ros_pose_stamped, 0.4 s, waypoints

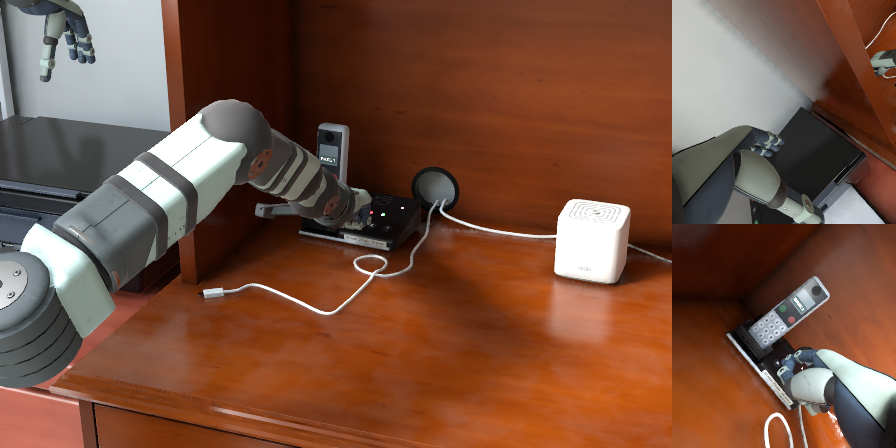R 742 -292 30, 35 -1 -94, 94 -5 35, 0, tips 28 65 79, 24 88 104, 5 34 54, -8 31 49. L 556 39 311, 0 0 -100, -100 0 0, 81, tips 13 10 103, 18 -89 104, 3 -89 105, -11 -90 102. Camera -675 -828 706, 85 34 -40, 36 -93 -1
right_pose: {position: {x: 0.7419, y: -0.2923, z: 0.0301}, orientation: {x: 0.712, y: 0.679, z: 0.126, w: 0.126}}
right_gripper: {position: 0.0000}
right_thumb: {thumb_x: 0.0275, thumb_y: 0.0654, thumb_z: 0.0795}
right_index: {index_x: 0.0238, index_y: 0.0881, index_z: 0.1036}
right_middle: {middle_x: 0.0045, middle_y: 0.0337, middle_z: 0.0536}
right_ring: {ring_x: -0.0082, ring_y: 0.0314, ring_z: 0.0495}
left_pose: {position: {x: 0.5557, y: 0.0395, z: 0.3110}, orientation: {x: 0.707, y: -0.707, z: -0.002, w: 0.000}}
left_gripper: {position: 0.0806}
left_thumb: {thumb_x: 0.0126, thumb_y: 0.0103, thumb_z: 0.1033}
left_index: {index_x: 0.0178, index_y: -0.0890, index_z: 0.1043}
left_middle: {middle_x: 0.0034, middle_y: -0.0895, middle_z: 0.1053}
left_ring: {ring_x: -0.0106, ring_y: -0.0901, ring_z: 0.1021}

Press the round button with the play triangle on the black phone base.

right_pose: {position: {x: 0.6894, y: -0.3027, z: 0.0981}, orientation: {x: 0.713, y: 0.679, z: 0.124, w: 0.125}}
right_thumb: {thumb_x: 0.0276, thumb_y: 0.0656, thumb_z: 0.0795}
right_index: {index_x: 0.0238, index_y: 0.0922, index_z: 0.1018}
right_middle: {middle_x: 0.0045, middle_y: 0.0339, middle_z: 0.0535}
right_ring: {ring_x: -0.0082, ring_y: 0.0314, ring_z: 0.0494}
left_pose: {position: {x: 0.5542, y: 0.0397, z: 0.3119}, orientation: {x: 0.707, y: -0.707, z: -0.001, w: 0.000}}
